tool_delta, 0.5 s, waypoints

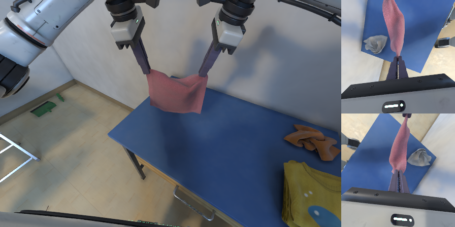R 113 244 407, -19 96 19, 10 -17 98, 4. L -87 246 428, 16 97 16, -10 18 -98, 4. Base. Head 6 49. Camera 1317, 0 75 66, 100 0 0

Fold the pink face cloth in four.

R500500500500500500496 L500500500500500500496 B500500500 E499500
